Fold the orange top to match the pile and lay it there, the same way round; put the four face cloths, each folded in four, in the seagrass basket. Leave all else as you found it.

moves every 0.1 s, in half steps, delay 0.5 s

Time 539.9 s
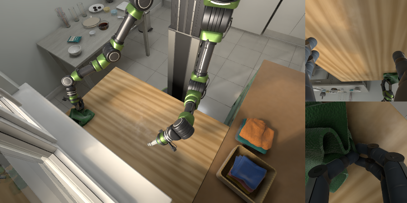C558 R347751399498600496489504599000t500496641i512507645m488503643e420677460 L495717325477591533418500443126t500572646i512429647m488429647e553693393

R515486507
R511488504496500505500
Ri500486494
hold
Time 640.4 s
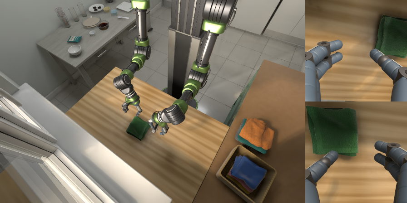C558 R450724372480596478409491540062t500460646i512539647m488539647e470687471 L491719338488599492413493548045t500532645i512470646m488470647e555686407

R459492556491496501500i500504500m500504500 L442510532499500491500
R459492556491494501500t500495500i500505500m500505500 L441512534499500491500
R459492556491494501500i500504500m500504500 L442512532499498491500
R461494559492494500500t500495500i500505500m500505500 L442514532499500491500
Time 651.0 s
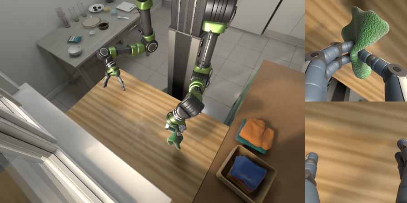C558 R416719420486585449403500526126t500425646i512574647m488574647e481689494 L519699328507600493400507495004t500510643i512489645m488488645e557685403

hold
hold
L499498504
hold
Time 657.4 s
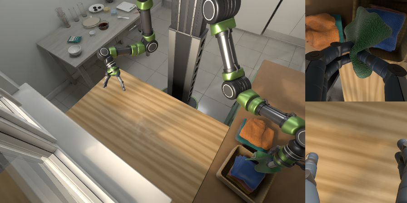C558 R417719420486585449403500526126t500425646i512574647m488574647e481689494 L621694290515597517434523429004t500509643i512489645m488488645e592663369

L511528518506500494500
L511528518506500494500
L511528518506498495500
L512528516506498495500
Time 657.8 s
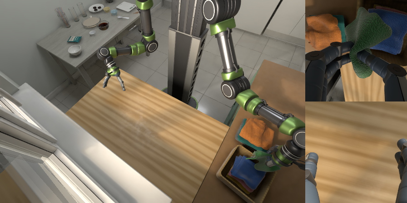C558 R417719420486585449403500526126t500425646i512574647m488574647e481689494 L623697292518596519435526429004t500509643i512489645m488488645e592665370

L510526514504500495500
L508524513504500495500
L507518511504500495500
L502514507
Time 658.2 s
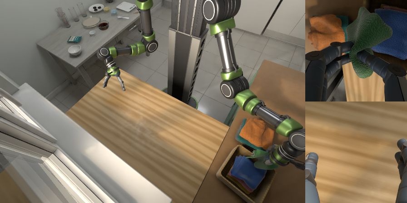C558 R417719420486585449403500526126t500425646i512574647m488574647e481689494 L625702295521595523436531430004t500509643i512488645m488488646e592666371

L496512499
L491512495499500502500
L488516490497500501500
L487518488497500503500
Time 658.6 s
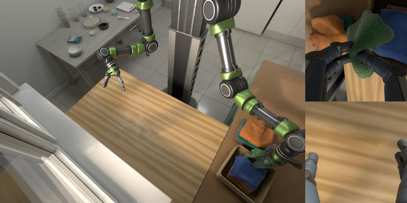C558 R417719420486585449403500526126t500425646i512574647m488574647e481689494 L627707297524594525437535431004t500509643i512488645m488488646e591667372

L484520484495500503500
L482520484494500505500
L481518481492500506500
L479518481491500508500
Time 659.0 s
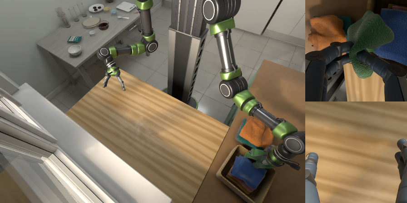C558 R417719420486585449403500526126t500425646i512574647m488574647e481689494 L627710296524593526437536431004t500509643i512488645m488488646e591667372

L479518481491500508500
L479516479489500509500
L479516479489500507500
L479516479489500509500
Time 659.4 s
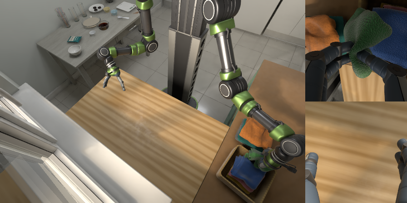C558 R417719420486585449403500526126t500425646i512574647m488574647e481689494 L624713293522595524436533430004t500509643i512488645m488488646e590667372

L479516481491500508500
L479514481491500510500
L481512481489498509500
L481512481489498509500
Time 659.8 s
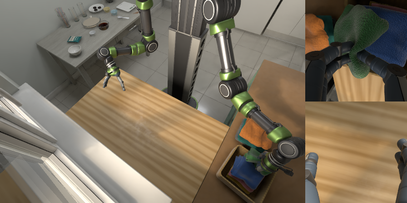C558 R417719420486585449403500526126t500425646i512574647m488574647e481689494 L620717289518597519435526429004t500509643i512488645m488488646e590667371

L480512483489500509500
L480512483489500509500
L482512484489500509500
L482514484491500510500
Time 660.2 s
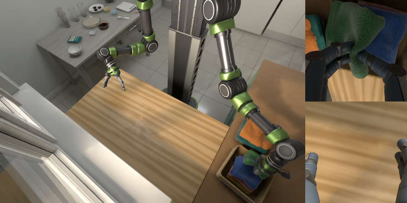C558 R417719420486585449403500526126t500425646i512574647m488574647e481689494 L617720286513598514434519428004t500509643i512489645m488488645e590666371

L482514484491500510500
L483514482489500507500
L482516484489500509500
L482518484489500509500
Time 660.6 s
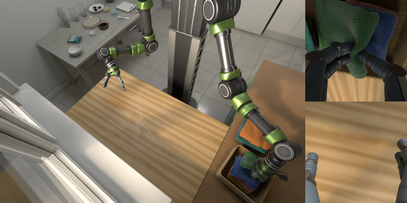C558 R417719420486585449403500526126t500425646i512574647m488574647e481689494 L614722282508599508433511426004t500509643i512489645m488488645e589666371

L484520484489500509500
L486520485491500508500
L487518488491500508500t500483491
L488514490494500506500
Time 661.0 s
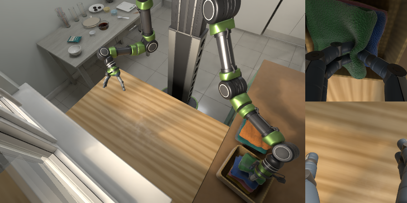C558 R417719420486585449403500526126t500425646i512574647m488574647e481689494 L611725279503600503433504426004t500510643i512489645m488488645e589666371

L490512493494500505500
hold
hold
hold
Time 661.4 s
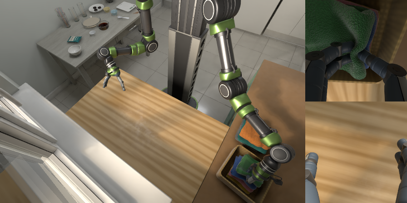C558 R417719420486585449403500526126t500425646i512574647m488574647e481689494 L608729276498600498433497426004t500510643i512489645m488489645e589666371

hold
hold
hold
hold
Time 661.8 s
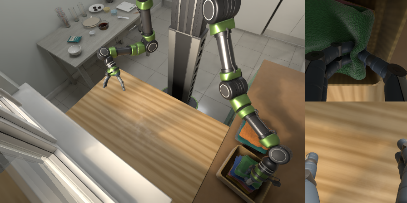C558 R417719420486585449403500526126t500425646i512574647m488574647e481689494 L606731274496600495433493426004t500510643i512489645m488489645e590665370

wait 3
L499498504i500513495
Lt500489495i500508497m500509497
Lt500502500i500498500m500499500
L497496503t500508502i500494502m500494502
L497494501t500514502i500488502m500488502
L496492501t500510501i500492501m500492501
L498490499t500512500i500489500m500489500
L497488501t500503500i500497500m500497500
L497486501t500506500i500493500m500493500
L497484501i500496500
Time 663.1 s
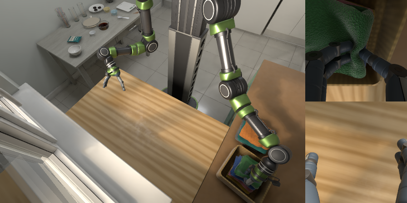C558 R417719420486585449403500526126t500425646i512574647m488574647e481689494 L606731274495600495433493426013t500515645i512485646m488485646e589666370

L496482499t500507500i500493500m500493500
L495478496t500503500i500497500m500497500
L495474496t500506500i500493500m500493500
L495470496t500503500i500496500m500496500
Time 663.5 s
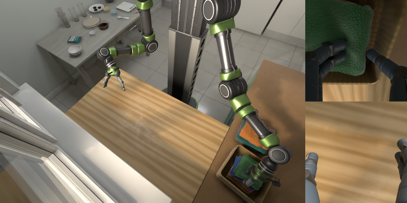C558 R417719420486585449403500526126t500425646i512574647m488574647e481689494 L606730274495600495433493426034t500526645i512475647m488476647e589666370

L494464498t500507500i500493500m500493500
L496460499t500503500i500497500m500497500
L497464501t500505500i500495500m500495500
L499470504499500497500
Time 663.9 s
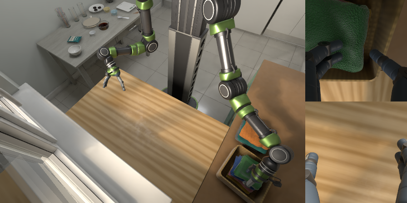C558 R417719420486585449403500526126t500425646i512574647m488574647e481689494 L605727273495600495433493426045t500532645i512470647m488470647e589666370

L500472506499500496500t500505500i500495500m500495500
L500468508500500494500
L500462508498500493500t500506500i500494500m500494500
L500458508499500491500t500504500i500496500m500496500
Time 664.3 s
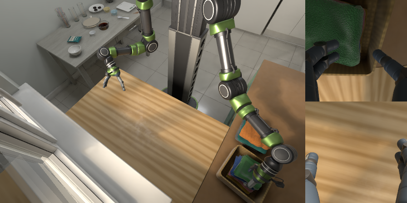C558 R417719420486585449403500526126t500425646i512574647m488574647e481689494 L604722272496600495433493426056t500537645i512464647m488464647e589665369

L501456511499500491500t500507500i500493500m500493500
L501454511499500489500t500504500i500496500m500496500
L502456513499500489500t500507500i500492500m500492500
L502460513497500489500t500504500i500496500m500496500
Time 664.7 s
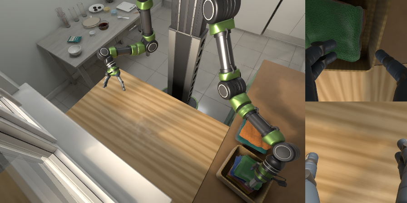C558 R417719420486585449403500526126t500425646i512574647m488574647e481689494 L605717273498600494433494426065t500542645i512460647m488460647e588666370

L502464515495500488500t500507500i500493500m500493500
L502468515493500489500t500504500i500496500
L501468517491500489500t500507500i500493500m500493500
L500470519489500488500t500504500
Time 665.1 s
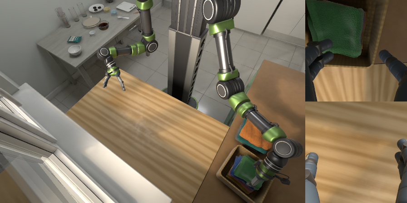C558 R417719420486585449403500526126t500425646i512574647m488574647e481689494 L605710274503600493432497426077t500548646i512453647m488454647e587667371

L498470518489500488500t500506500i500493500m500494500
L496474520489500488500
L495474522489500488500t500506500i500494500m500494500
L495476523489500488500t500505500
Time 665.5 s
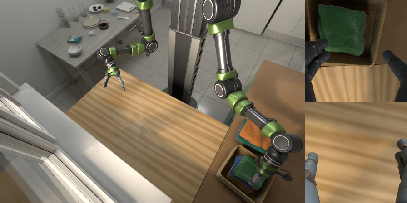C558 R417719420486585449403500526126t500425646i512574647m488574647e481689494 L605704276510599490432500426090t500554646i512447647m488447647e585669373

L495476523489500488500t500506500i500495500m500494500
L496478526490500486500t500505500i500495500m500495500
L494480525489500488500t500505500i500495500m500494500
L494482527489500488500t500504500i500495500
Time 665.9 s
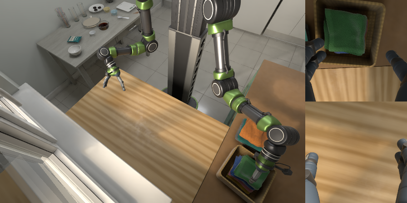C558 R417719420486585449403500526126t500425646i512574647m488574647e481689494 L605700278516597484432499426103t500560646i512440647m488441647e583673378

L494484527489498488500t500504500i500496500m500496500
L494486525491498489500t500504500i500496500m500496500
L495490523493500489500t500503500i500497500
L496492520492500491500t500503500i500497500m500497500
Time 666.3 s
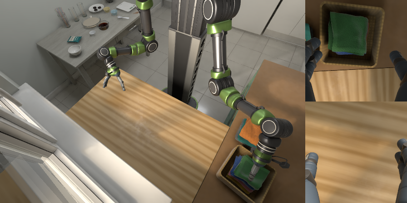C558 R417719420486585449403500526126t500425646i512574647m488574647e481689494 L605696282523595478432500427117t500567646i512434647m488434647e581676383

L497496518494500494500
L498496514495500494500
L496498511497500497500
hold
